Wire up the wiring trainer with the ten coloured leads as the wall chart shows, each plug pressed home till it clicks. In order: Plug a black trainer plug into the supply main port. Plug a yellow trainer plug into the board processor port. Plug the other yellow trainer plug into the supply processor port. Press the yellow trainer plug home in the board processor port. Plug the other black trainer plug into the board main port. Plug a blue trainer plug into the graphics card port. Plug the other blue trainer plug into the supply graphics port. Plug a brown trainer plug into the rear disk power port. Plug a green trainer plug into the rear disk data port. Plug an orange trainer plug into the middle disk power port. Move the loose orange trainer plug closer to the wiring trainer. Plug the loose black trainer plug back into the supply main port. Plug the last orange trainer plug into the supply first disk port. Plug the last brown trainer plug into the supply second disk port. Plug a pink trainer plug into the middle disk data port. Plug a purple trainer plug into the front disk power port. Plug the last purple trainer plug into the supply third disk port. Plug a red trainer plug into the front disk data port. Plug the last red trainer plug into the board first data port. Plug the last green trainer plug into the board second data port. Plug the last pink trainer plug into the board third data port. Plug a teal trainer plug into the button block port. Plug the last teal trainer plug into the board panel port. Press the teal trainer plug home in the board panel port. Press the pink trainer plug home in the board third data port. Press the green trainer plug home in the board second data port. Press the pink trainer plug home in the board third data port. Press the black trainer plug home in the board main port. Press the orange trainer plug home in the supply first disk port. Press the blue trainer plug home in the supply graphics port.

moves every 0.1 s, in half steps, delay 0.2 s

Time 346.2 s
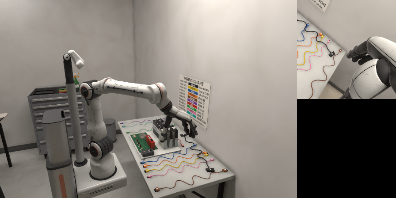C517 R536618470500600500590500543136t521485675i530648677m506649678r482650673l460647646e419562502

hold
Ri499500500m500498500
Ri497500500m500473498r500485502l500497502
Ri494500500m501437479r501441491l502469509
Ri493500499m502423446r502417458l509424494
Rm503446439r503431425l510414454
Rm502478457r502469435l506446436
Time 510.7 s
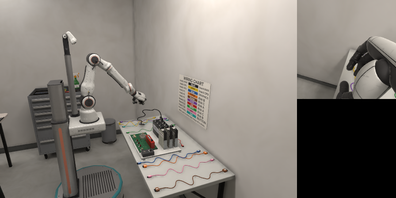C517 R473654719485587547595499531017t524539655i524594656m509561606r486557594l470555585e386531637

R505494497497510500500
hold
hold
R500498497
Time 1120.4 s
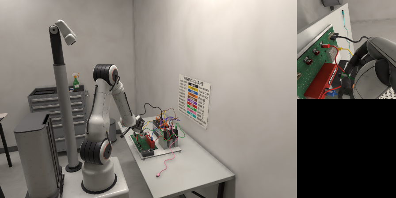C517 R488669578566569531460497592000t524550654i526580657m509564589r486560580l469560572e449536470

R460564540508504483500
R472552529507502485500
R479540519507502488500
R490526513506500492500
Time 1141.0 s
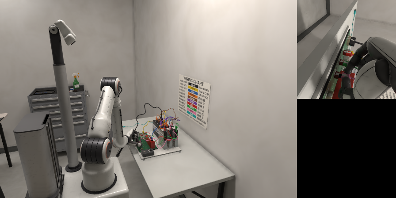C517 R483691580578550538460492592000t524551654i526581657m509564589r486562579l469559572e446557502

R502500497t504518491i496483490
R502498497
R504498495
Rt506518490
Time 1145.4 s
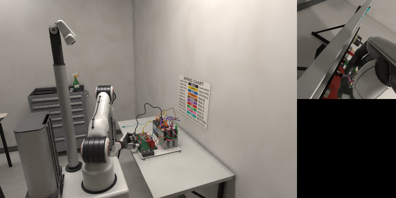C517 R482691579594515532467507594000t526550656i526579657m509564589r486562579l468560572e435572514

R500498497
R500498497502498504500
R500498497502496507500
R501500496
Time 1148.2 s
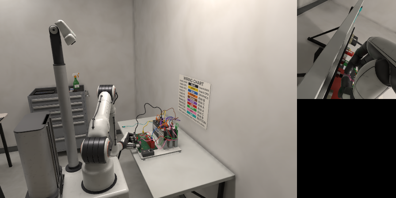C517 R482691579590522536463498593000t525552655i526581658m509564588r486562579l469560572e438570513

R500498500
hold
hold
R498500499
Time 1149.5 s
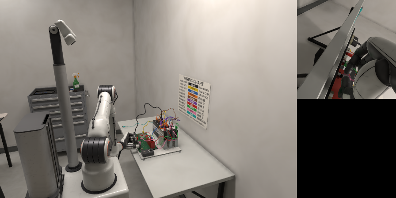C517 R481692579590522537463498593000t524552655i526581658m509564589r486562579l469560572e438571513

Rt503519490i503482490
hold
hold
R502500497504498501500
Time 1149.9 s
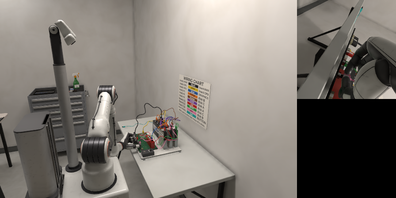C517 R482692579590522537463498593000t524552655i525581658m509564589r486562579l469560572e438571513

R502500497509496502500
R502500497510498503500
R501502496510500503500
R501502496509500502500
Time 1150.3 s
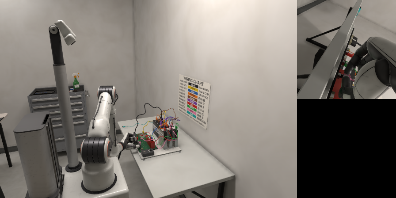C517 R482692579590522538462495592000t524552655i525581658m509564589r486562579l469560572e438572514

R504504495506500502500
R504504495504500501500
R502504497
R502506497
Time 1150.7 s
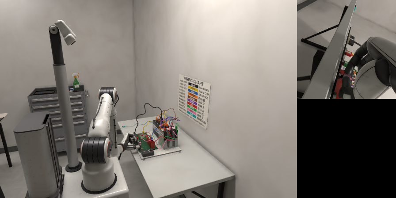C517 R482692579589521540462488592000t523552655i525581658m509564589r486562579l469560572e439575515

hold
hold
hold
R504506495
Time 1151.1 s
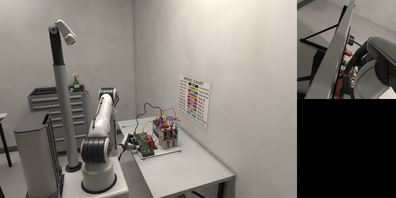C517 R481692579589521540462487591000t523552654i525581658m509564589r486562579l469560572e439576516

R504508495t505518490i504481488
R505510494496500499500
R505510494
R503512492496500499500
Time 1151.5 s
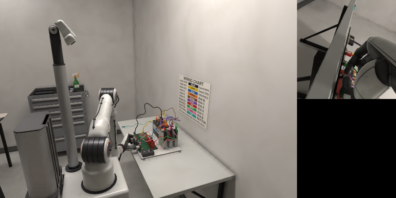C517 R482693579589521540462487591000t523553654i527581658m509564589r486562579l469560572e439576516

R503516492493502499500
R505516494
R507514495
R507512495497500500500t507517492
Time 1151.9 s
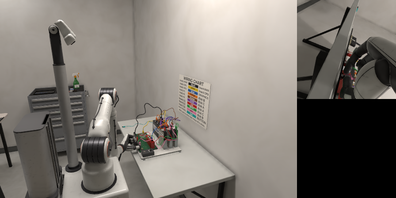C517 R481694578589521540461491592000t521553654i528581658m509564589r486562579l469560572e439576516

hold
R504502495
R504498495
R504496495
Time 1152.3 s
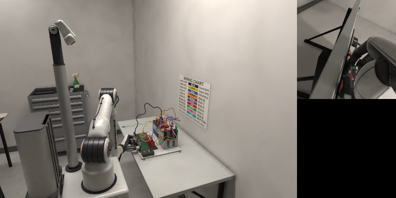C517 R481695578589522540461491592000t521553654i528581658m509564589r486562579l469560572e439576516

Rt508517491
hold
hold
hold
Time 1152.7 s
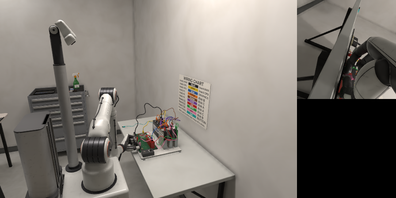C517 R481695578589522539461492592000t522553654i528581658m509564589r486562579l469560572e439575516

R502498497t504509496i500490494
R501500498t499500500i500499500l500500501
Rt500499500i500501500l500500501
Rt500498500i501502500l501500500
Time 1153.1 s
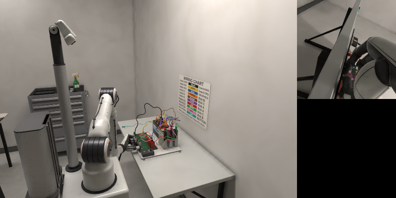C517 R482695578589522539462492592000t522553654i528581658m509564589r486562579l469560572e439575516

R497496498t500497500i500503500l501500500
R492492497500500503500t500496500i500503500
R485486493497500508500t501496500i498505499m500498506r500498505l501497503
R482482491492500514500i498503499m500497510l500498504
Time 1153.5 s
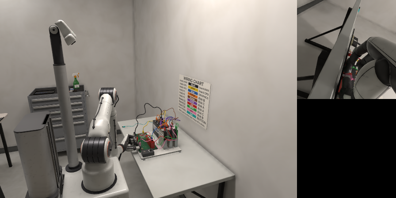C517 R481695578589522539462492592001t522551654i529583658m509564589r486562579l469560572e439575516

R481476492485500522500t502498501i498502499m500497511r500497510l501497508
R481474495482500529500i498500499m500500509r500499506l501499505
R477470497478500534500m500501506r500501505
R478470498479500532500r500500503l501500502
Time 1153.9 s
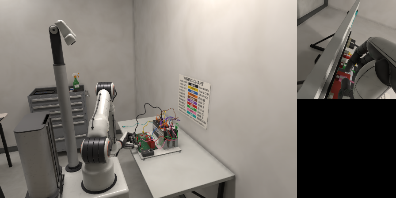C517 R477691577586535537463494593006t524547655i526587657m509561600r486558587l469556578e437566510

R487480497487500520500m500500502r500500503l500500502
Rl500500502
R500498500r500499502l500500503
hold
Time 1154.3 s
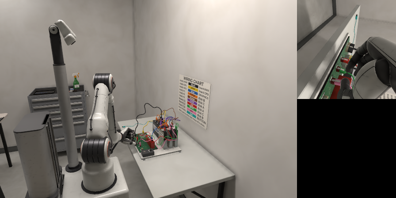C517 R473688576578554531463500593007t524547655i525587657m509562605r486559591l469556581e438551496

R498496499500500503500t500497500i499502500
R495488496503500505500t500494500i499505500r500499501l501499501
R492476494505500509500
R495460493509504517500
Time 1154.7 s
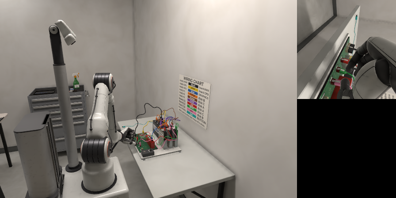C517 R473688576577555531463499593009t524545655i525589657m509561605r486558593l469556584e439550495

R502446491513508526500i500501500
R513438490514512531500
R526436490515516535500
R536436490515520535500
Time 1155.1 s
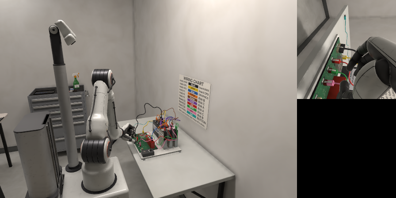C517 R472680575571562533466489593015t524541655i524592657m509562605r486557594l470555585e440544487

R543438488515520535500
R548438487517520534500
R552442485515522532500
R557442486514524531500
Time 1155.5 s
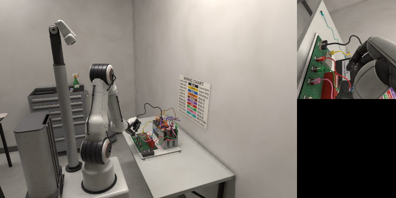C517 R478667573557575533484471594015t524541655i524593657m509562605r486557594l470555585e444535471

R558446488515524530500
R556450488513522528500
R551458487511520524500
R544466489508518519500
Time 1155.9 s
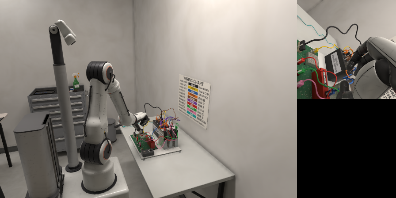C517 R489656571543584533508460591015t524541655i524593657m509562605r486557594l470555585e445531458

R537472491506514515500
R528480494505510509500
R518486494503508505500
hold
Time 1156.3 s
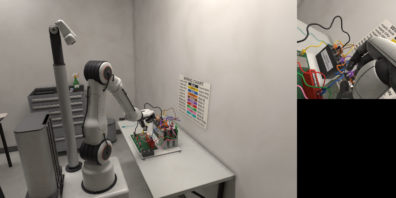C517 R499648569532589534528457586015t524541655i524593657m509562605r486557594l470555585e445530452

R502496497
hold
R500498497500500500500
hold
R501498498
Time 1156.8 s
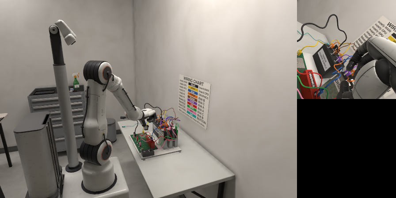C517 R500647568531589534531457585015t524541655i524593657m509562605r486557594l470555585e445530451

hold
B500503500
B500509500
B500515500
B500521500
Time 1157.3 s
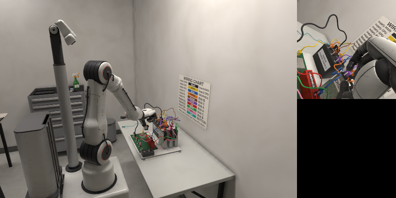C517 R500647569531589534531457585015t524541655i524593657m509562605r486557594l470555585e445530451

B500527500
B500533500
B500539500
B500544500
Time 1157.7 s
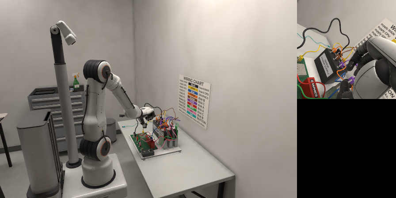C517 R497647578531589534531457585015t524541655i524593657m509562605r486557594l470555585e442530459

B499548500
B499553500
B500558499
B500561499
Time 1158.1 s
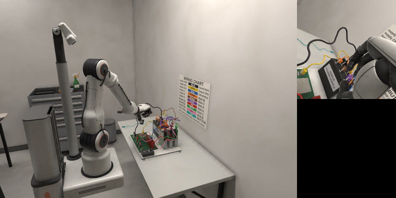C517 R490647597531589534531457585015t524541655i524593657m509562605r486557594l470555585e435530477

B500565500
B500568500
B500570500
B499571500
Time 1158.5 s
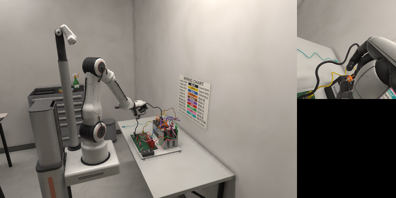C517 R481647622531589534531457585015t524541655i524593657m509562605r486557594l470555585e426530501

B499573500
B500574500
B500575500
B500574499
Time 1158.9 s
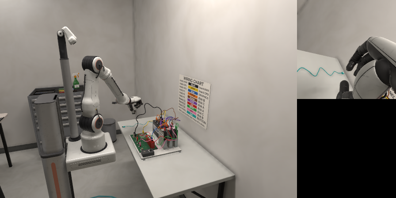C517 R470647651531589534531457585015t524541655i524593657m509562605r486557594l470555585e416530530

B500572499
B500571500
B499569500
B499568500
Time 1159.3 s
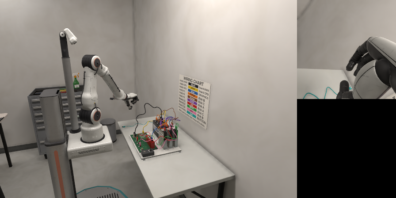C517 R460647681531589534531457585015t524541655i524593657m509562605r486557594l470555585e405530560

B500564500
B500560500
B500556500
B500553500
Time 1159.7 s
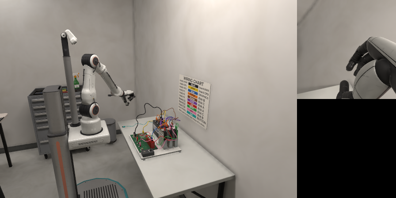C517 R450647709531589534531457585015t524541655i524593657m509562605r486557594l470555585e395530588

B500548500
B499543499
B499538499
B500532500
